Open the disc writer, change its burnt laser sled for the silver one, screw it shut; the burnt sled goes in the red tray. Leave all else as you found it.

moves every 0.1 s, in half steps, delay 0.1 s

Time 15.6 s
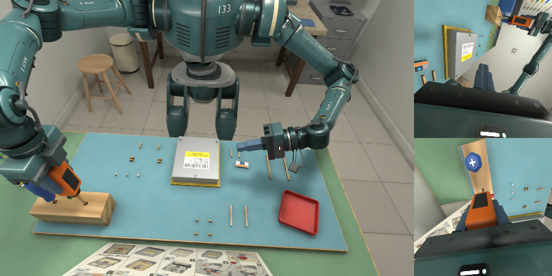C550 R423612308500600500502500600042e404552381 L528624346406534503466406501000e619600408

R542448515
R569480524e510474504
R589502533
R597512537
R597512537
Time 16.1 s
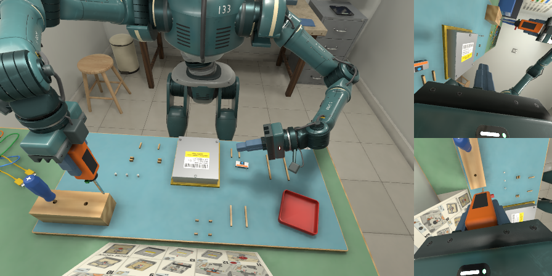C550 R436601313500600500502500600042e406544382 L528624346406534503466406501000e619600408

R595512535
R597514535
R597514535500502500500
R597514537e542490485
R597512537e548488484
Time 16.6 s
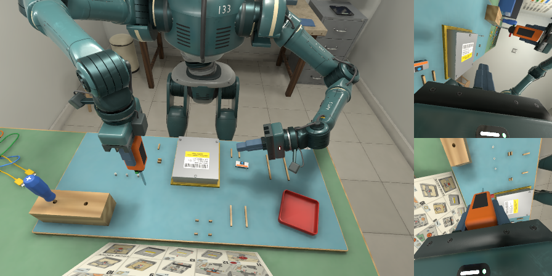C550 R464605323500600500503500600042e413542380 L528624346406534503466406501000e619600408

R595512537e552492484
R595512535e554496484
R591512533e556496486
R579510529
R561508524
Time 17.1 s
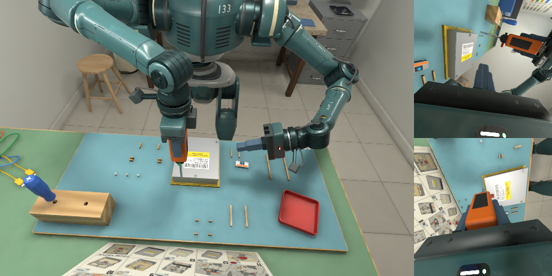C550 R489608333500600499503501600042e427540376 L528624346406534503466406501000e619600408

R540504515
R526502509
hold
R504498502
hold
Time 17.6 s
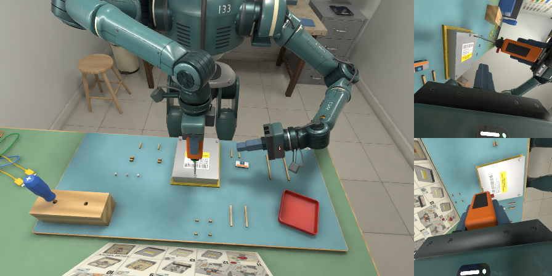C550 R497610336500600500503500600042e434541374 L528624346406534503466406501000e619600408

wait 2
R502500500 L476496505
R502502500 L448492508
L424488512
L410486515e473504463
L406492515
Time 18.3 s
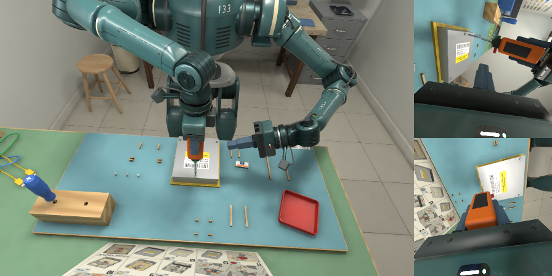C550 R497610336500600500503500600042e434541374 L518623348406534503466406501000e617601405

L412502511
L426512506
L444512500
L464510491
L481506485
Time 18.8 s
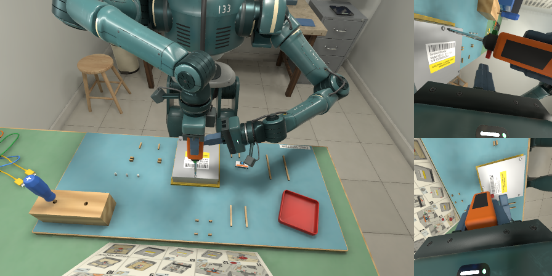C550 R497610336500600500503500600042e434541374 L499623350406534503466406501000e607604395

L493504478
L499500476
L499498484
L502498494
L504498512
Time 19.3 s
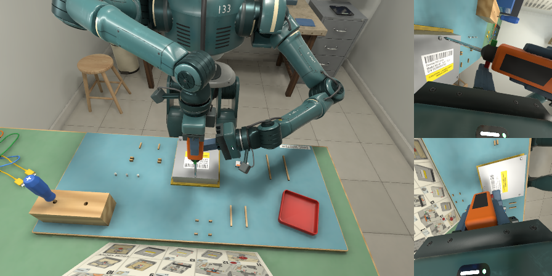C550 R497610335500600499503501600042e434541374 L495624345406534503466406501000e603605392

L513498526
L539488521
L570476508
L592468499
L598464497e551464540
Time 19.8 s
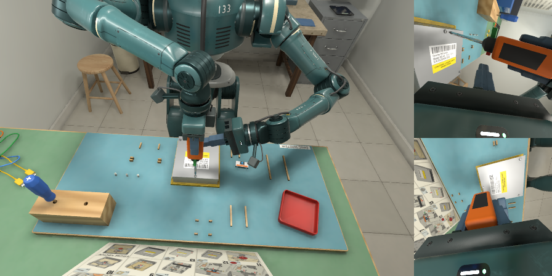C550 R497610336500600500503500600042e434541374 L501622348406534503466406501000e610603397

L590466497
L574472498
L552482498
L532488499
hold
